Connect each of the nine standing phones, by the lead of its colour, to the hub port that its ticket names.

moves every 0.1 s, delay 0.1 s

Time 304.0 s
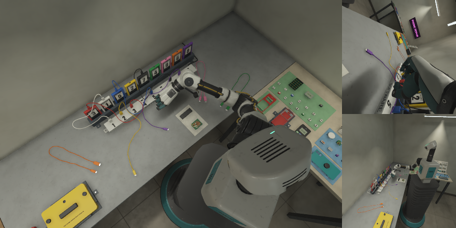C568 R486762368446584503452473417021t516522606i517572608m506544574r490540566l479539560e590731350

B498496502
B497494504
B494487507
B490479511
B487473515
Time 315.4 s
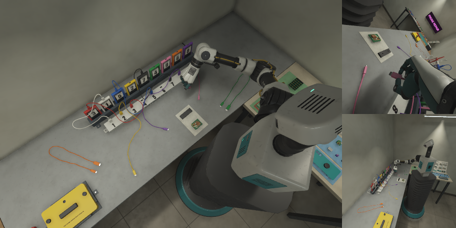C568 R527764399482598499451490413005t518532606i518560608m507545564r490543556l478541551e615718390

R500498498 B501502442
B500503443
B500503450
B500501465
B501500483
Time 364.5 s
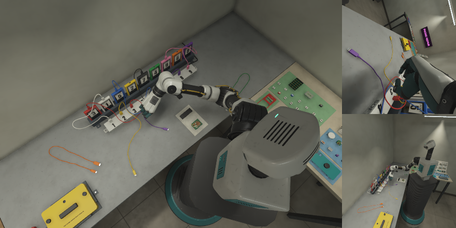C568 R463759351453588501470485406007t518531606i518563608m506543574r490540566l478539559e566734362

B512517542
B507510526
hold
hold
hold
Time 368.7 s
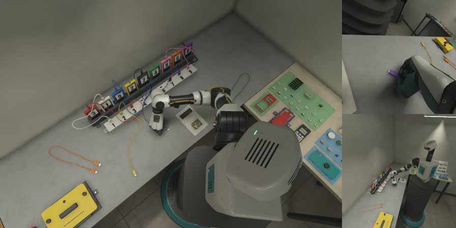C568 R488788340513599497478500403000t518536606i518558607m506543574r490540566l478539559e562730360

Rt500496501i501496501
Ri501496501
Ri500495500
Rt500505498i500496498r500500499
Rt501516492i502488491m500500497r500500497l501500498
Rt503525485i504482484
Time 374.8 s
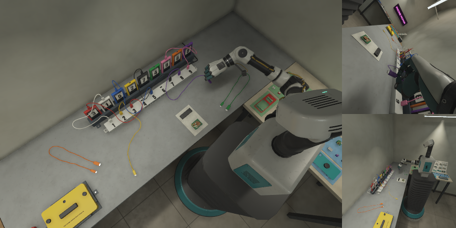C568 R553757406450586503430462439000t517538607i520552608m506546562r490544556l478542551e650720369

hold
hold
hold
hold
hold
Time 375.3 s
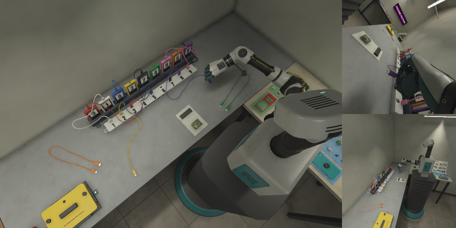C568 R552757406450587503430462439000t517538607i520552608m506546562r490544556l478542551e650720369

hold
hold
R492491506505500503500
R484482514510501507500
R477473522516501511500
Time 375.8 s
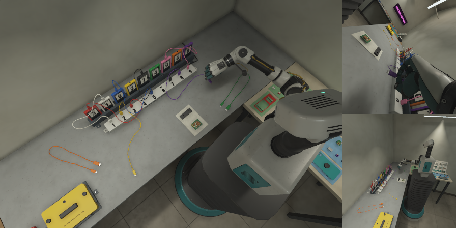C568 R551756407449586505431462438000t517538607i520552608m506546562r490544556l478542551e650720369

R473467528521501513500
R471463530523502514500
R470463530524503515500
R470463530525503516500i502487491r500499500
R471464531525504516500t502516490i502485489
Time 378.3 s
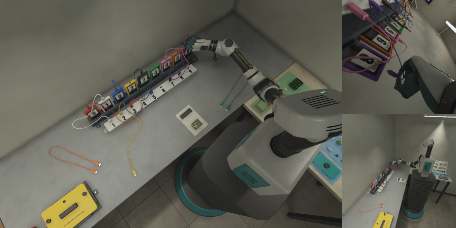C568 R525734459437501578422494437000t517538607i519552609m507544567r490542560l478540554e620731372

hold
R500500498502502500500t502511494i503489493r500500498
R500504498505506501500
R500506497505507501500t502512493i503488492m500500498l501501499
R500504498503505501500
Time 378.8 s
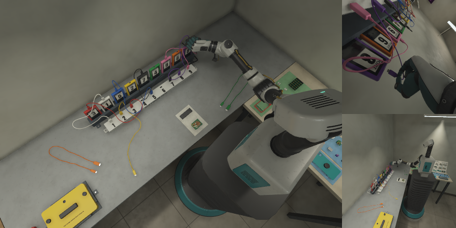C568 R525735460440498580420495440000t517538607i519552609m507545566r490542558l478540553e621732371

R500502498t502513492i503487491m500500498r500501498l500501499
R500502499
R500502499
Rt502515491i503486490m500500499l500500499
Rt503515490i504485489
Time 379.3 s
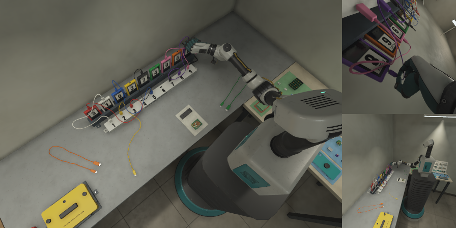C568 R525737459444495582418496443000t517538607i519552609m507545564r490543556l478541552e620733369

Rt503516490i504485488
Ri504484488m500500501r500500501l501500501
Rt503517489i504484487
R500502498i504483487m500500502
R500504498t503518488i504483486r500499501
R499506499i504482486
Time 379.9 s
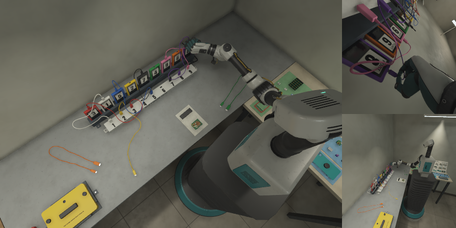C568 R525737459444495582418496443000t517539607i519552609m507545564r490543557l478541552e620733369

R499508499t504519487
R500509499t504520487i505481485
R500511499
R500511499t504521486i505480484
R500513498t505521485i505479483
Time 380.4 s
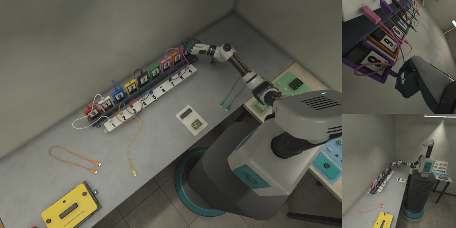C568 R525738460444494582418496443000t516539607i519552609m507545565r490542558l479541552e620733369

R500514498
R499514499t506522484i506478481r500501499
hold
Rt507523483i506477480m500500499
hold
Rt507524482i506476479l500500499
hold
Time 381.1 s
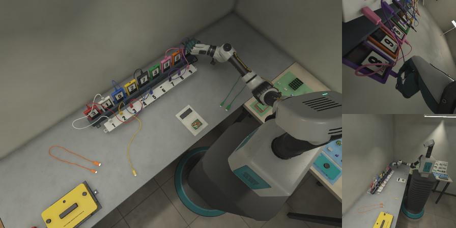C568 R525739459444494582418496443000t514539607i519552610m507545564r490543557l478541552e619733370

R500509498t507522484i506479481l501500500
R500502498500500500500t505510492i503491490m500500502r499499502l501499503
R500498499t504496499i500507497m499499508r500498506l501497504
Rt503490501i499513498m500499506r500497506l500499504
Rt502487503i498513500r500499506l500499503
Rt501488503i499510501m500500502r500500504
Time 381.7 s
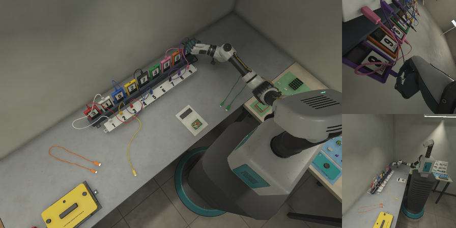C568 R525739460444495582418496443000t517536606i519558607m506543570r490541562l479539555e620733369

R500497496t500496499i499502500m500500504r500500502l500500502
R502497494t500501498i500499500r500500501l500500502
R506498490r500500501
R511499484l500500502
R514500479t500501500
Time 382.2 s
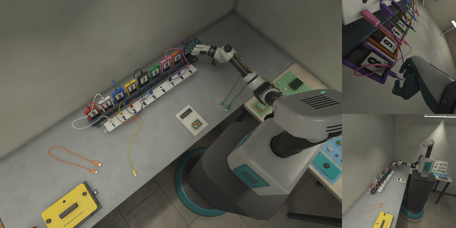C568 R526739458444494582418496444011t518528606i517565608m507543574r490540566l478539558e622734368

R514499476
R511499481
R505499490
R500498497
hold
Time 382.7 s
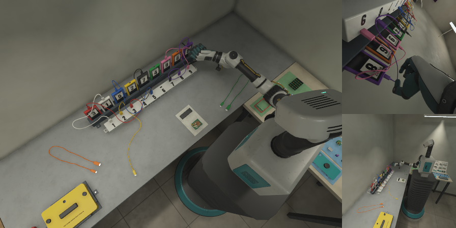C568 R533739449444494582418496443010t518529606i517565608m507543574r490540566l478539560e634734364

hold
hold
hold
R507504492495497498500t499496500i499503500
R515510489489495496500
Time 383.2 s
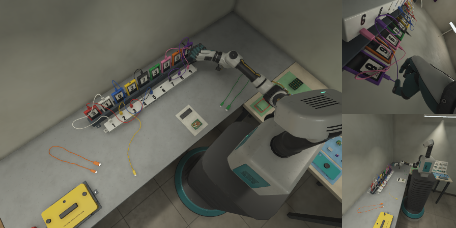C568 R532740449443495582418495443010t518529606i517565608m507543574r490540566l478539560e634734364

R518510498482493495500i500503500
R515504511476492495500t500499500
R511499522472493495500
R508495526471494496500
R509495520471495497500
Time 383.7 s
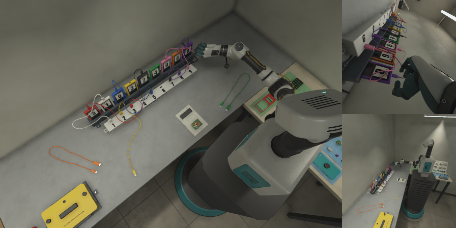C568 R540744453435530569424478438016t517525606i517568608m507543574r490540566l478539560e638727370

R513497510471495497500
R520499502470496497500
R524501496471497496500
R526503492473497495500
R525504491475498494500
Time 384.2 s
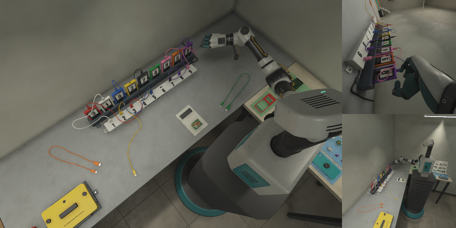C568 R550746455433564539427453451016t517525606i517569608m507543574r490540566l478539560e633719379

R520503493481499494500
R514502496487500494500
R507500498494500496500
hold
R500498498500500500500
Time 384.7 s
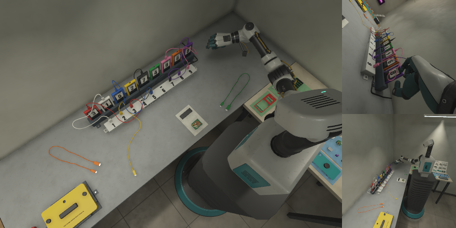C568 R558748453439577520423448463016t517525606i517569608m507543574r490540566l478539560e634716382

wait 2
B500504496
B500516486
B501532472
B502544460
R495495493 B503551454
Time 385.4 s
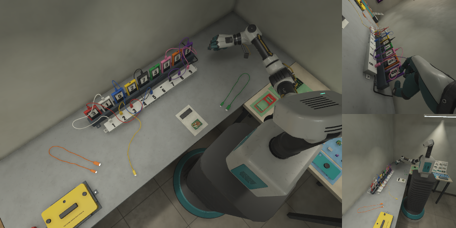C568 R561749450439576522422447467016t517525606i517569608m507543574r490540566l478539560e634716374

B502551455
B502545461
B501531472
B501514486
B499508492
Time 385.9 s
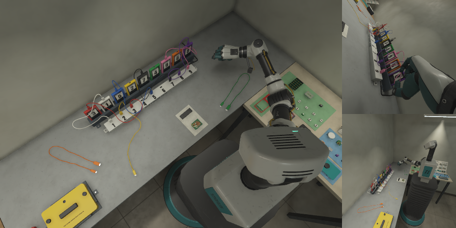C568 R566748432444577532417448479016t517525606i517569608m507543574r490540566l478539560e628715348

B497516485
B495530473
B493543464
B492549460
B492550459
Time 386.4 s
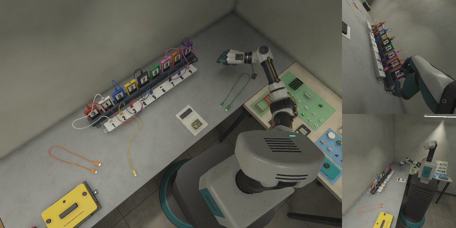C568 R572749425446576535416447486016t517525606i517569608m507543574r490540566l478539560e626716334

B494543464
B496531473
B498516485
hold
hold
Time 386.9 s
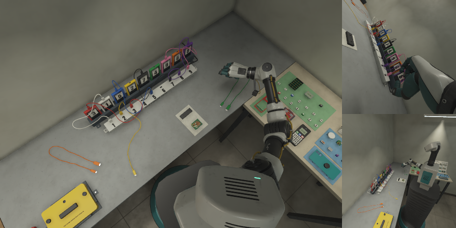C568 R574748406451576542415448496016t517525606i517569608m507543574r490540566l478539560e618715313

hold
hold
hold
hold
hold
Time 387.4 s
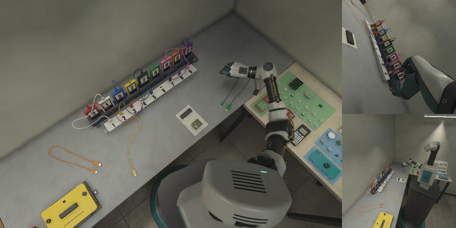C568 R575749408451576542415448496016t517525606i517569608m507543574r490540566l478539560e618716313

hold
hold
hold
R501502495494501499500
R503507491486501498500
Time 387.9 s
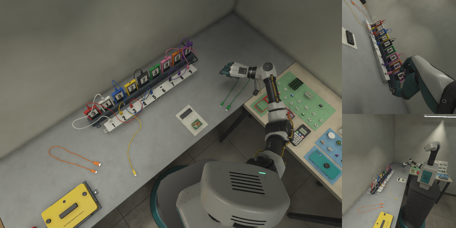C568 R575749408451576542415448496016t517525606i517569608m507543574r490540566l478539560e618716313

R505513487479502497500
R507517485475504495500
R509518483473506494500
R509516482472507495500
R509515480472508496500
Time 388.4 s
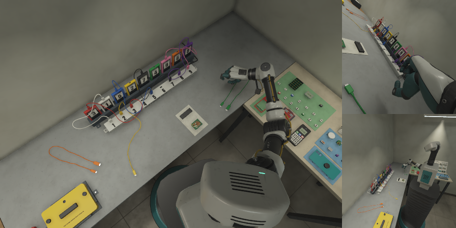C568 R579757401458590513412456519016t517525606i517569608m507543574r490540566l478539560e616716314

R510515479472509496500
R513519476473509496500
R515523475474510495500
R517527475477509494500
R517529476481508493500
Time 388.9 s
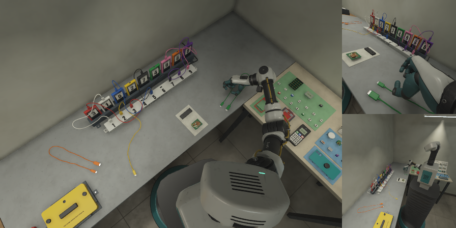C568 R585767388463589474416480550016t517525606i517569608m507543574r490540566l478539560e615718313

R513524480487506493500
R509517485492504495500
R504507492496502497500
R501501496
R499498499
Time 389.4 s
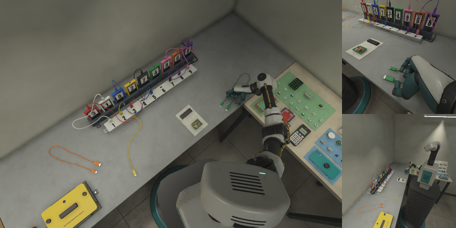C568 R592779379468585458420500561016t517525606i517569608m507543574r490540566l478539560e616720310

hold
hold
R497503495
R494508492
R493512489
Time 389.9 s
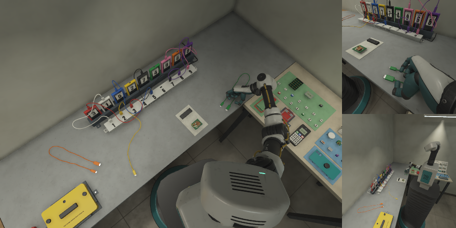C568 R592779379468585458420500560016t517525606i517569608m507543574r490540566l478539560e616721310

R493512489
R494511490
R495509492
R497507495
R498504498
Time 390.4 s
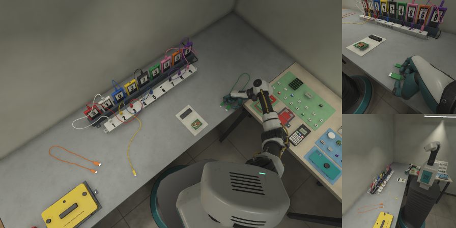C568 R589786374468585458420500560016t517525606i517569608m507543574r490540566l478539560e616724306

hold
R499501498500499500500
Ri499501501
R498501498
hold
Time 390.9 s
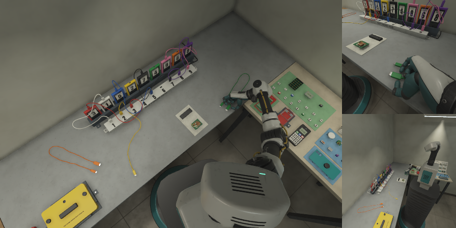C568 R589787374468585458420499560015t517525606i518568607m507543574r490540566l478539560e615724306

hold
Rt500505500i500496501
hold
Ri501495500
Ri501495500
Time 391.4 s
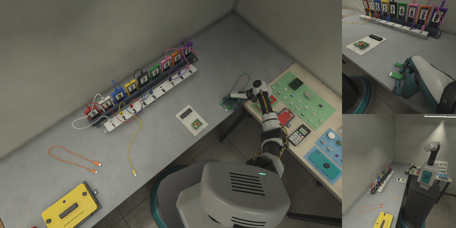C568 R589787374468585458420499560011t517528606i517566608m507543574r490540566l478539560e615724306

Ri501495500
Rt500497500i501495500
Ri500495500
Rt500501500i500499499
Rt500506499i500497498m500500498r500500498l501500498
